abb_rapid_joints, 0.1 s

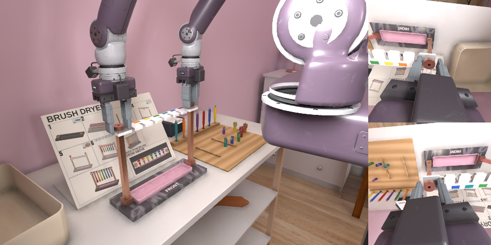R joints -15 21 42 81 0 36 -165, 451 -86 269, 0 0 -100, 0 100 0, 39. L joints 2 35 21 89 0 35 166, 487 202 269, 0 0 -100, 22 97 0, 38. Torso joints 879. Base. Camera 18 573 486, 54 -77 -35, -82 -57 -1
T_ROB_R: MoveAbsJ [-14.7,20.9,42.2,80.7,0.4,36.1,-165.4], vmax, fine, tool0;
T_ROB_R: g_MoveTo 38.6;
T_ROB_L: MoveAbsJ [1.6,34.5,21.0,89.3,-0.4,35.1,165.8], vmax, fine, tool0;
T_ROB_L: g_MoveTo 38.5;
Set_torso [879.2];
Set_base [0.0,0.0,0.0];

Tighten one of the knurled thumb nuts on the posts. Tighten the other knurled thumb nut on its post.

T_ROB_R: MoveAbsJ [-14.7,20.9,42.2,80.7,0.4,36.1,-165.1], vmax, fine, tool0;
T_ROB_L: MoveAbsJ [1.5,34.5,21.0,89.3,-0.5,35.1,165.5], vmax, fine, tool0;
Set_base [0.1,0.0,0.0];
